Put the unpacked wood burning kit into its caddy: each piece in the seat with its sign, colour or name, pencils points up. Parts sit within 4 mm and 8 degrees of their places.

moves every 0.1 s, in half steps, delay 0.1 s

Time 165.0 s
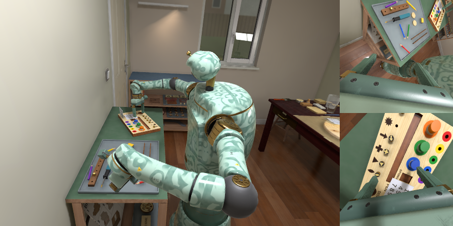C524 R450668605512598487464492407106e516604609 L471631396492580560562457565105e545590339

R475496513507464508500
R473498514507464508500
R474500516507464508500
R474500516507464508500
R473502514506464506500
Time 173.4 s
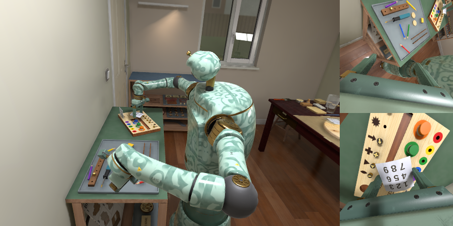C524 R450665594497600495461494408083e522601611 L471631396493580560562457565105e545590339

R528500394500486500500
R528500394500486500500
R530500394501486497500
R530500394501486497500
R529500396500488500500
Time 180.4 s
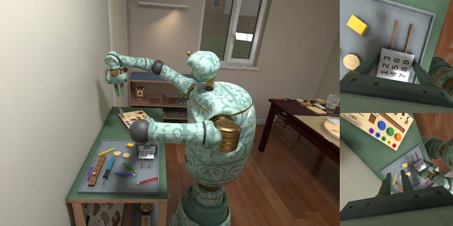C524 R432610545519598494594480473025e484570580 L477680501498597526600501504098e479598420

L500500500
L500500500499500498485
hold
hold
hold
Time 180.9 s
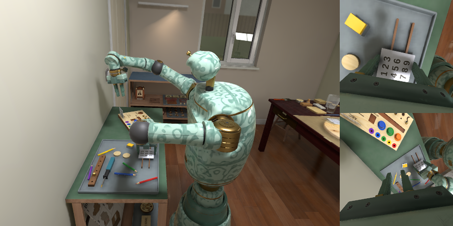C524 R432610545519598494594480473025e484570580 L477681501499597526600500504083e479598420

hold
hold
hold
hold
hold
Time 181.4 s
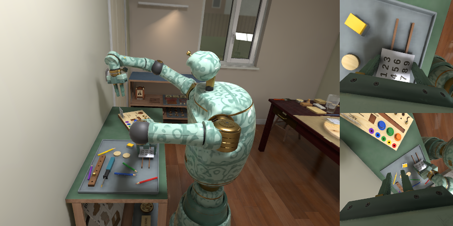C524 R432610545519598494594480473025e484570580 L477681501499597526600500504083e479598420

hold
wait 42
R502500489 L500490500501500502500
R501502474 L498480501500500506500
R504506452 L490470508501502515500
R505510437 L480464516502506525500
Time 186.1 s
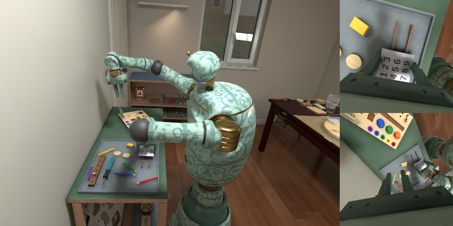C524 R432610541519598494594480473025e483570579 L477678501496596526600503504083e479596420

R506512432 L470460523504506530500
R506508439 L464458530504506535500
R504506456 L461456533504508537500
R503504473 L458454536505508538500
L458456536505508538500
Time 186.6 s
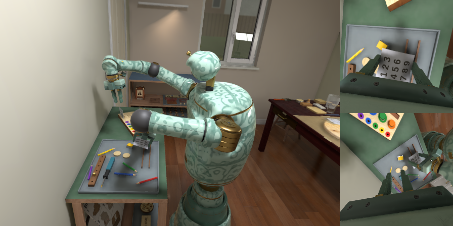C524 R433613526519598495594480473025e479572572 L467667509468590531594534498083e480588425

R503498497 L459456534504506537500
R502498499 L461454533504506537500
L461454533505508538500
L461454533504508537500
L460454536504506537500
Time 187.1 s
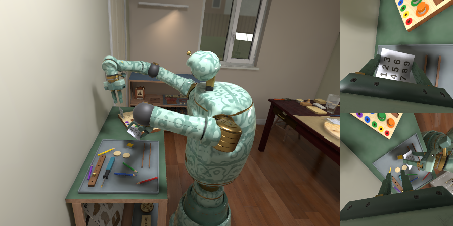C524 R433613525519598494594480473025e478573572 L456655518442572538576565494083e481584431

L461454535505506538500
L463454534505508538500e500524511
L463452532504508537500e499528509
L463452532504508537500e500530511
L465454534504508537500e500534513
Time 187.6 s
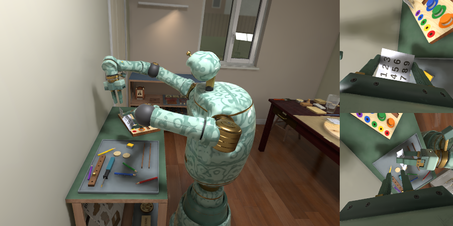C524 R433613525519598494594480473025e478573572 L444642528423546545548587493083e482587436

L467456533504506537500e501536510
L471462527504506530500e502534506
L479470518504504524500
L488480513503504516500
L493488509501502510500
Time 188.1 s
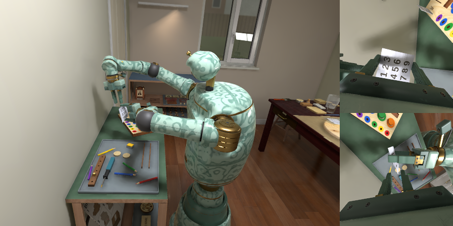C524 R433613525519598494594480473025e478573572 L436632535416522550522597494083e482595439

L497494503
hold
hold
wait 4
R502508499
R504518499
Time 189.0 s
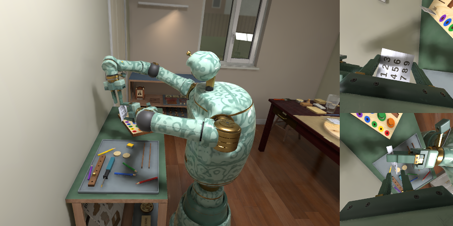C524 R433613525519598494594480473025e478573572 L436631536416519551519598494083e483596440

R506526500
R506532500
R508532499e497530510
R508530497
R506524498
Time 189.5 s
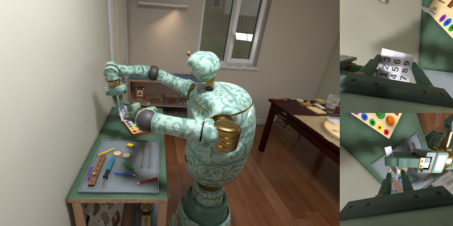C524 R435621525519598494594480473025e478578574 L436631536416519551519598494083e483596440

R504514499
R504506499
hold
hold
R500498500500498500475
hold
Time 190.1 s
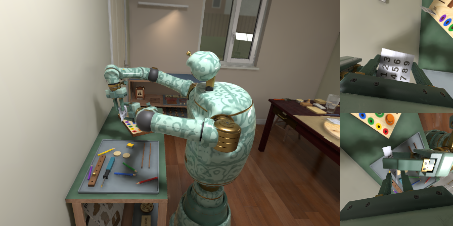C524 R435624524519598494594480473025e478581575 L436631536416519551519598494083e483596440

hold
hold
hold
hold
L502498499500500500515
hold
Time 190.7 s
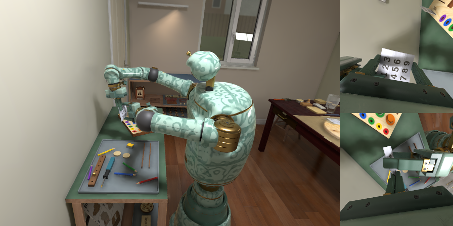C524 R435624524519598495594480473000e478581575 L436631536416519551519598495084e483596440

hold
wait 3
L506498498
L514496491
L526494484
L536490481
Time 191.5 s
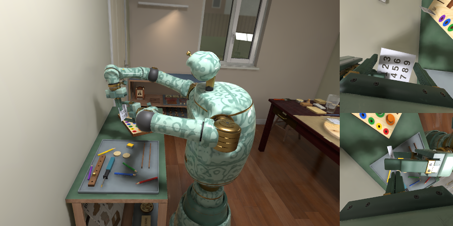C524 R435624525519598495594480473000e478581575 L437630535416519551519598494098e482595439

R502502506 L539490478
R502506516500496500500 L542490475e495496479
R500512536499490503500 L542490462499498498500e493494468
R497518558499484504500 L538490440500496494500e491498450
R496526580499480504500 L523494415500492487507e491496431
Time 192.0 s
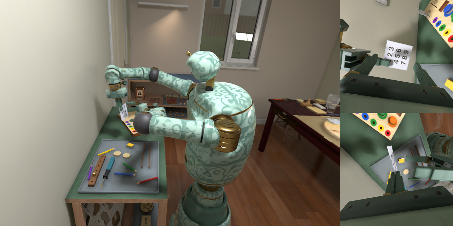C524 R435626529519598495595481477000e479581577 L448628528416520551520598494098e480595432

R495532595500476506500 L502498397500488483500e491490416
R494536602500474506500 L487502390499486479500e496484406
R494536604500474506500 L481504388497486480500e504480403
R496534603500474506500 L483502385497488480500e513478398
R496536603500474506500 L485502385499488479500e521478397
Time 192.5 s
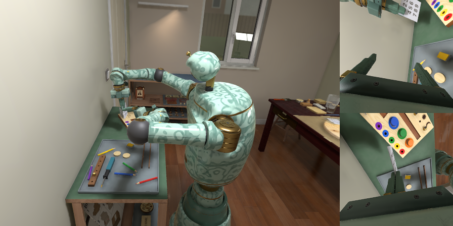C524 R433636557513599498599487502000e491586592 L448628498416536541537593496105e480591403

R494536602501474508500 L485504385499486479500e529476401
R494536602501472508500 L487504386499486479500e536476404
R496536603500472506500 L492504386499486479500
R496536603500474506500 L495502383497486480500
R496534601499474509500 L497502384496486478500
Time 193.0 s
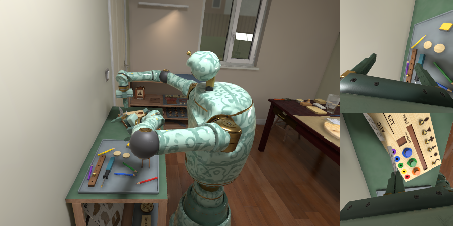C524 R432647586507600500596493527000e499590600 L444629466420552531555584501105e491585375

R494534598498474507500 L500504386498486477500
R495534587500478506500 L504504384499486479500e573482419
R495532570502482506500 L507504383499486479500
R498526547501486504500 L511502386499486479500
R499522526501490504500 L513502387498488477500
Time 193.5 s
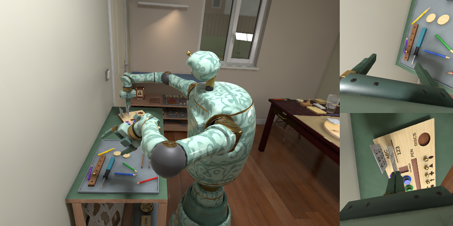C524 R431655608501600500589499545000e501593601 L445630438428566521568573507105e507582357

R500514511 L517502386498488477500
R499504503 L519502385497486480500
R499500498500500500500 L521504386497486480500
L523504386497486480500
L524502388499486479500
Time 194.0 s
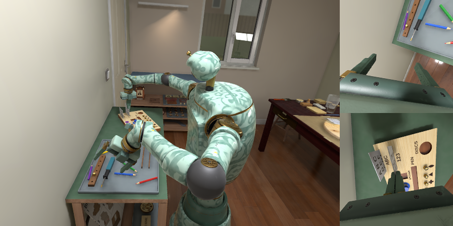C524 R430659612500600500587500550000e501594601 L450631407440579513580558515105e529584344

L525502389499488479500
L522502401498488482500
L520502419497490484500
L515500440498492488500
L509500461497494492500
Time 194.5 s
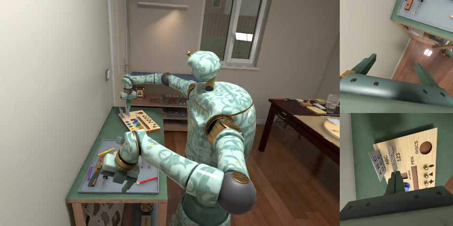C524 R430659611500600500587500550000e501594601 L456631379454589506587543523105e544588339

L505500479
L504500492499500498500
hold
hold
hold
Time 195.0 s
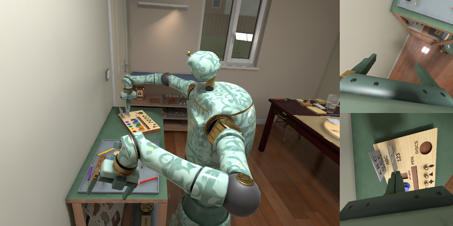C524 R430659611500600500587500549000e501594601 L457632374457590505588540525105e546588339

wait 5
R502504499503500503500
R504508499504500505500
R504510499503500503500
R501508497503500501500
hold
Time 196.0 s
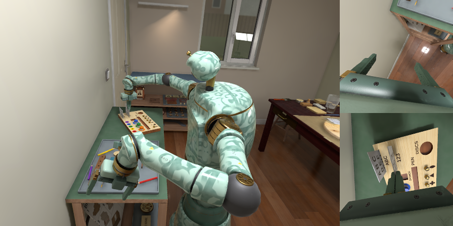C524 R431661611498600503587501549000e503595602 L457632374457590505588540525105e546588339

hold
hold
hold
R503500501
hold
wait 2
